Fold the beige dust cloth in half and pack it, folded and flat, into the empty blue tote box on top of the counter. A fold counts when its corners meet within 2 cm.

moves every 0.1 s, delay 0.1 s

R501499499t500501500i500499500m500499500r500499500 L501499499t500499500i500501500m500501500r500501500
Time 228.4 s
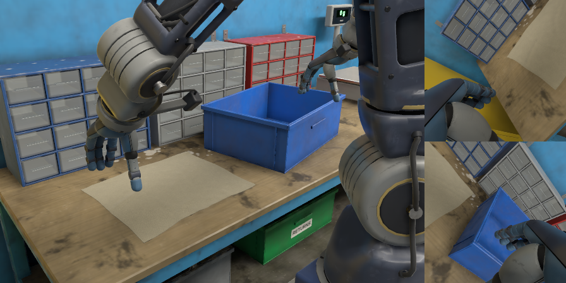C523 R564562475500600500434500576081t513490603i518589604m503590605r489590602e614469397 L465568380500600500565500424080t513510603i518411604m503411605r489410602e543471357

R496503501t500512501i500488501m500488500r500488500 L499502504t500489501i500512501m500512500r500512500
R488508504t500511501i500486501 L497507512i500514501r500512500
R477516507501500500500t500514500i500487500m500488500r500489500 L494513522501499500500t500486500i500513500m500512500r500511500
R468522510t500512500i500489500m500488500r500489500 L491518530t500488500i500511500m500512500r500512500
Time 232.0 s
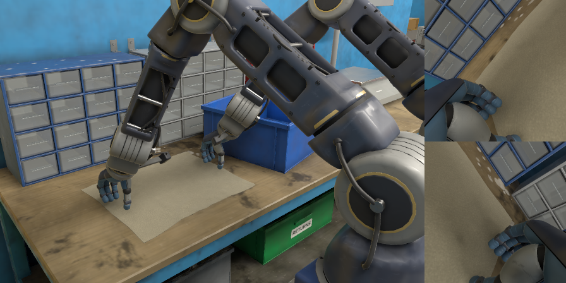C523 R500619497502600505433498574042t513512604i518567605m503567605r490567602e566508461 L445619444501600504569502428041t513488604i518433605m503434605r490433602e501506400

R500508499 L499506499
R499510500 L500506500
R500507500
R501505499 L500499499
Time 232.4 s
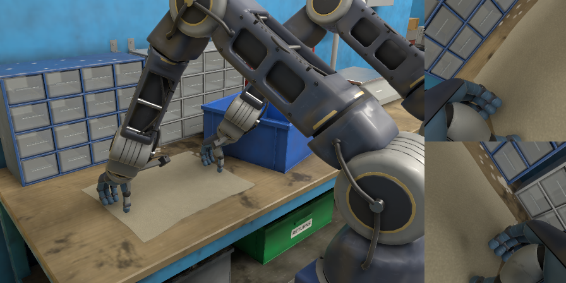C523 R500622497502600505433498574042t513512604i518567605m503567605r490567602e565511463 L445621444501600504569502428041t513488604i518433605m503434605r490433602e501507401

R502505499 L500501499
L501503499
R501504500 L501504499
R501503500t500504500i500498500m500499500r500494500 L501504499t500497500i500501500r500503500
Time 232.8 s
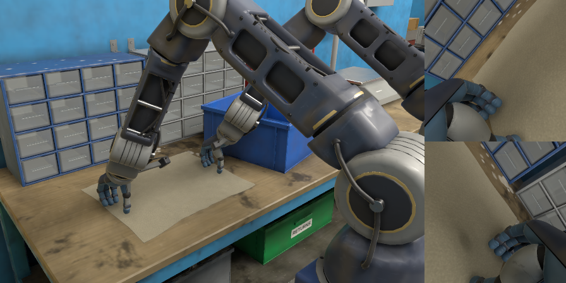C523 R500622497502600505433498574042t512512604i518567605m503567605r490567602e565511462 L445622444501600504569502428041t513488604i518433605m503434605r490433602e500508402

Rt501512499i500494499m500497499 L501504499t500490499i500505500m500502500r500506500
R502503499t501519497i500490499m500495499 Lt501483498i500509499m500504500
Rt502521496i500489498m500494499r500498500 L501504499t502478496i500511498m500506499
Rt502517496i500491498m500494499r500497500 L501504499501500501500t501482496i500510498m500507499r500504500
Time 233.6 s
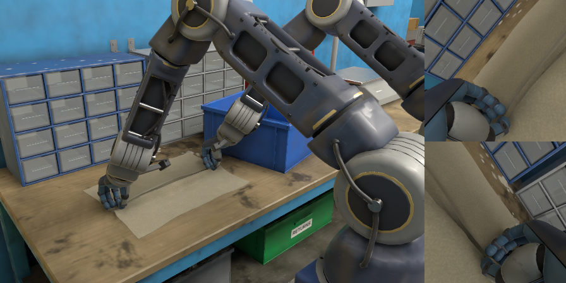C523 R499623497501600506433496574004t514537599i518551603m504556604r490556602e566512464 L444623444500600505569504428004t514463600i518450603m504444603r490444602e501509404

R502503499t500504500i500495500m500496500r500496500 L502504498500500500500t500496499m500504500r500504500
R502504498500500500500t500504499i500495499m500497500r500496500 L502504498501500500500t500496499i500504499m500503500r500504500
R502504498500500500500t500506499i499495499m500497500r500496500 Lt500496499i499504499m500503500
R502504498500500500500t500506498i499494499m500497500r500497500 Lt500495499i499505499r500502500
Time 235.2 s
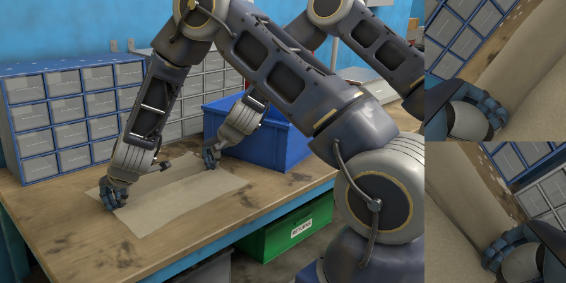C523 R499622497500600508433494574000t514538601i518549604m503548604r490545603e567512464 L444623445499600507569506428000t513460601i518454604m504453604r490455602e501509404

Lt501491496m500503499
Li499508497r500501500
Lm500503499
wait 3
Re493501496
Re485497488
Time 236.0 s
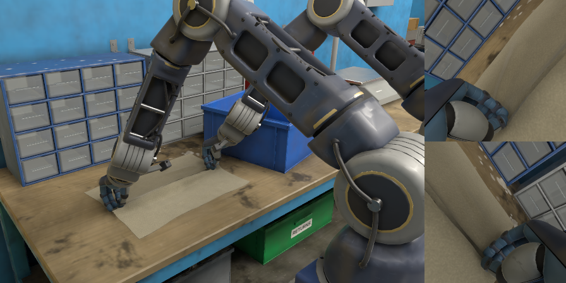C523 R499622497500600508433494574000t514538601i518549604m503548604r490545603e566512463 L445623445499600507569506428000t513460601i517454604m503453603r490456602e501509404

Re481496483
Re481498482 Lm500504499
Re482499482
Re483500484
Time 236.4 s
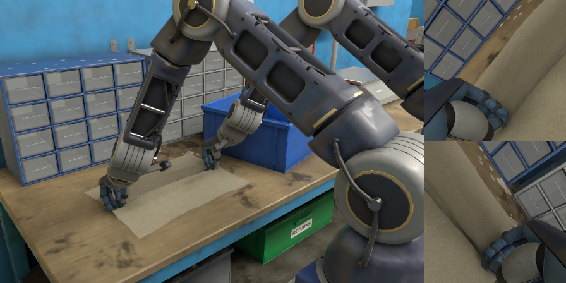C523 R499622497500600508433494574000t514538601i518548604m503548604r490545603e558509455 L445623445499600507569506428000t513460601i517455604m503453604r490456602e501509404

Re484501485 Lr500501500
Re485502486
Re486503486
R502501498500500499500e488501486 L502500498
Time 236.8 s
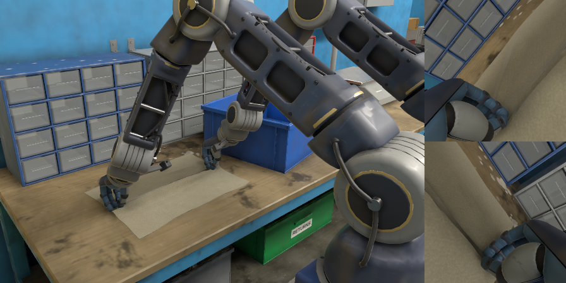C523 R499622498500600508433494574000t514538601i518548604m503548604r490545603e553509449 L445623445499600507569506428000t513460601i517455604m503453604r490457602e501509404

R503494499501500499500m500497499e493496487 L502492498499499500500
R503483500502501500500 L502481500500499501500
R502471501503502500500i499491497r500499500 L503470501501500501500t502491496
R502464501504502500500t502508497i499490497m501498500 L504464501
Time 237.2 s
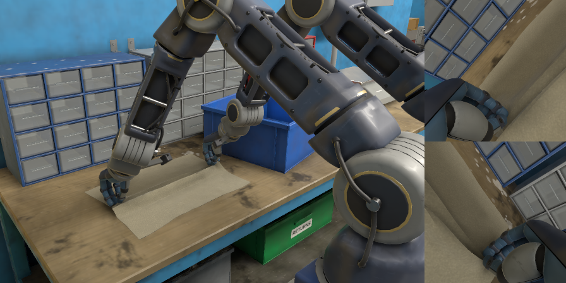C523 R500616498500599510434493574000t513540600i518548604m503546603r490545603e552504442 L445615445498600507569506428000t512459601i517454604m503455603r490457602e504504402

R502461500504501499500 L503462502500500501500
R502460501504501499500t502509496r500499500 L503461502e509477476
R502459501505502500500t502510496i500490496m500498499r500498500 L504460502501500501500e506478471
R502461501505502500500i500489496 L503461502
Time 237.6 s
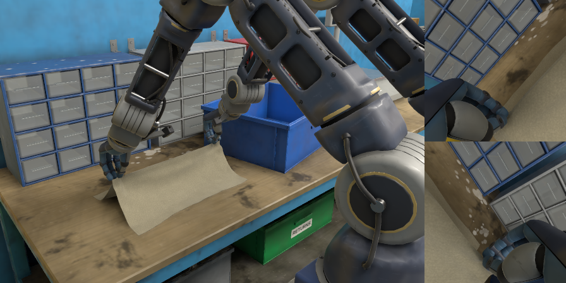C523 R501598499501599517435488575000t513540601i518547605m504545604r490544603e554495430 L446598446496600507569508428000t512459601i517454604m503455603r490457602e509493391

R502465501504502499500 L503465502
R501468501503502499500 L503467502501500501500
R501465501503501499500t502510496i498490496m500497500 L502465502
R502461501503501500500t502508496m500497499r500499500 L503461502501500501500e492496459
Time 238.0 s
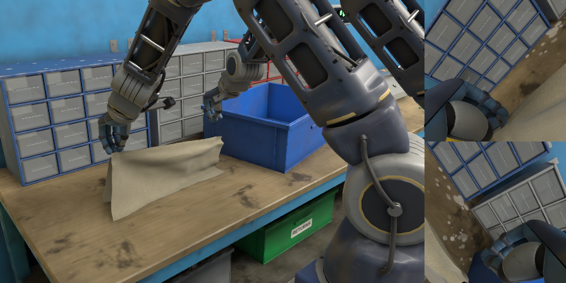C523 R501583500503598522437485576000t512543601i518544604m504545604r490542603e554491418 L447583447495600508569509429000t512459601i517454604m503455603r490457602e507488374

R502458501503501500500t500493504i499500501m500499501r500496500 L503455501e499494467
R503468501503501500500t501495504i500498501m500497501 L505466502e501496479
R502486500t501494503m500501501r500501499 L502486501e499500492
Rt502504499i499494498m500497499 Le499501499
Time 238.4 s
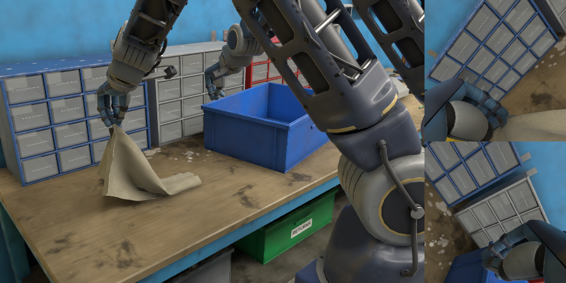C523 R502570500503597525438482576000t512540604i518545606m503544606r490539602e556488410 L448570448495599509569510429000t512459601i517454604m503455603r490457602e507486365

Rt503513494i499489495m500494497
Rt502507497i499492497m500496498
R501499499t502500501i500496499m500498500 L501499499
Rt501498500i500497499m500499500
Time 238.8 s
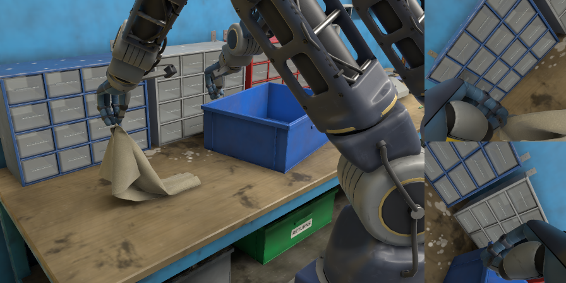C523 R502570500503597525438482576000t511541603i518544606m503543605r490542602e555488410 L448570448495599509569510429000t512459601i517454604m503455603r490457602e507486364

Ri500497499
hold
hold
hold
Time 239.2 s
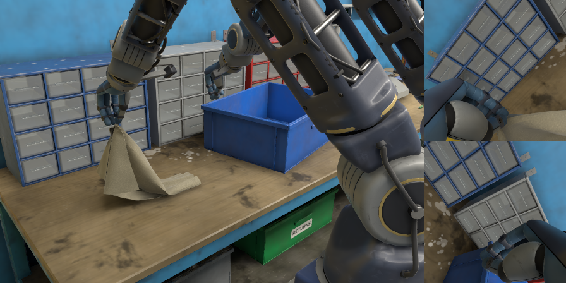C523 R502570500503597525438482576000t512539603i519544606m503543605r490542602e555488410 L448570448495599509569510429000t512459601i517454604m503455603r490457602e507486364

hold
Rm501499499
hold
hold
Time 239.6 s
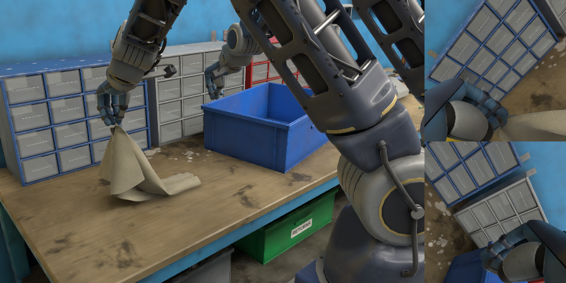C523 R502570500503597525438482576000t512539603i519544606m503543605r490542602e555488410 L448570448495599509569510429000t512459601i517454604m503455603r490457602e507486364

hold
hold
hold
hold
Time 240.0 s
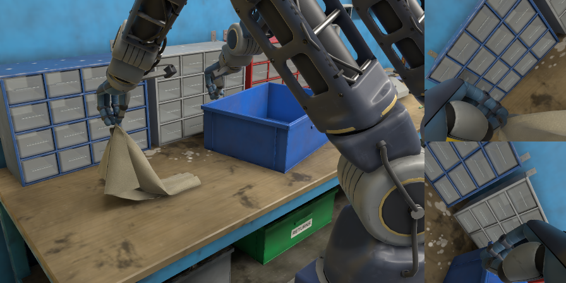C523 R502570500503597525438482576000t512539603i519544606m504543605r490542602e555488410 L448570448495599509569510429000t512459601i517454604m503455603r490457602e507486364

hold
Ri500498500
hold
hold
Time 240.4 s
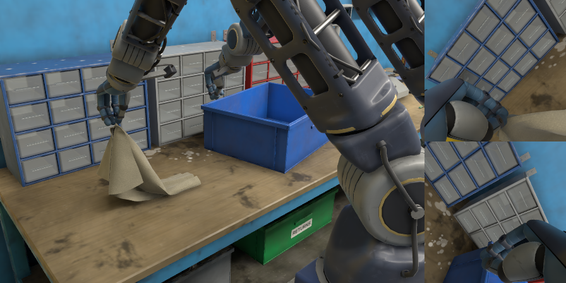C523 R502570500503597525438482576000t512539603i519544606m504543605r490542602e555488410 L448570448495599509569510429000t512459601i517454604m503455603r490457602e507486364

Rt500500499
hold
hold
Rt500501500
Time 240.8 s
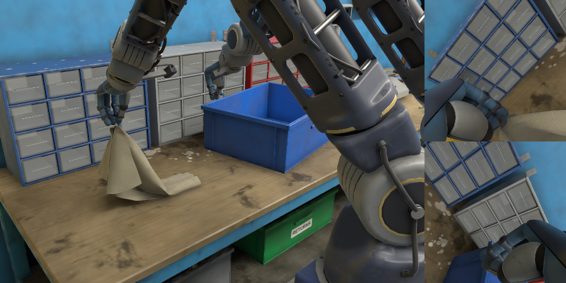C523 R502570500503597525438482576000t512538602i519544606m504543605r490542602e555488410 L448570448495599509569510429000t512459601i517454604m503455603r490457602e507486364

hold
hold
hold
hold
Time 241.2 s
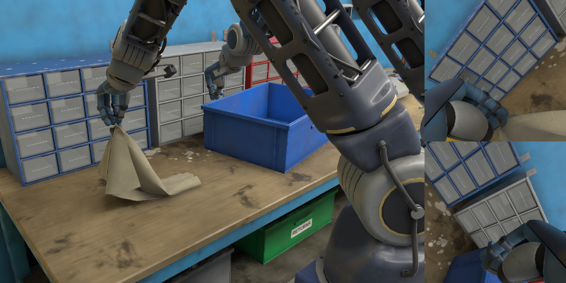C523 R502570500503597525438482576000t512538603i519544606m504543605r490542602e555488410 L448570448495599509569510429000t512459601i517454604m503455603r490457602e507486364

hold
hold
hold
hold
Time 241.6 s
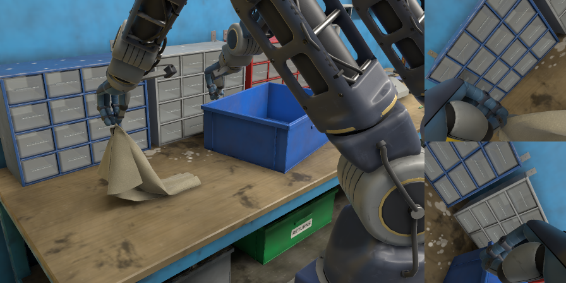C523 R502570500503597525438482576000t512538603i519544606m504543605r490542602e555488410 L448570448495599509569510429000t512459601i517454604m503455603r490457602e507486364

hold
hold
hold
hold
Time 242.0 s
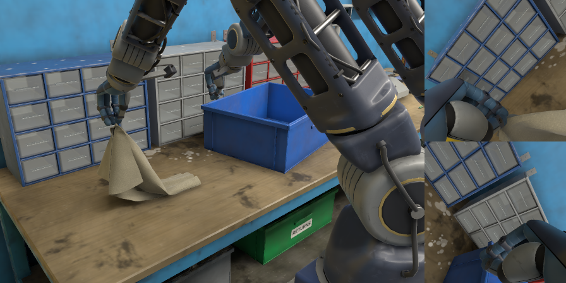C523 R502570500503597525438482576000t512538603i519544606m504543605r490542602e555488410 L448570448495599509569510429000t512459601i517454604m503455603r490457602e507486364

hold
hold
hold
hold
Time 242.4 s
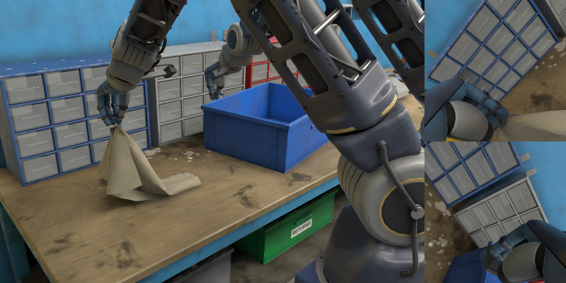C523 R502570500503597525438482576000t512538603i519544606m504543605r490542602e555488410 L448570448495599509569510429000t512459601i517454604m503455603r490457602e507486364

hold
hold
hold
R500501495498501503500t500500499i500499500
R498503490496501507500t500495500i501504501m500503500r500503501
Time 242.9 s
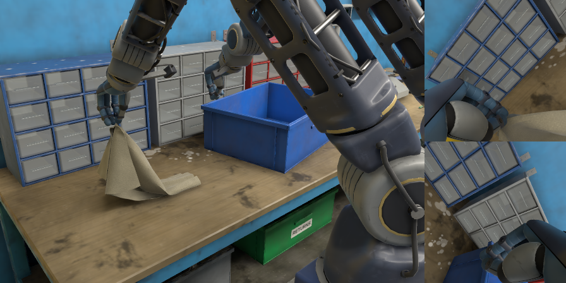C523 R501570500502597525438482576000t512538603i519544606m504543605r490542602e556488411 L448570448495599509569510429000t512459601i517454604m503455603r490457602e507486364

R496506485494502511500t499489501i500508501m500507501r500507500
R494508481492503513500t499489502i501507501m500508501r500507500
R493509479491503514500t500488501i500510500m500510500r500510500
R493508479491502515500t501494501i499507500m500505500r500506500
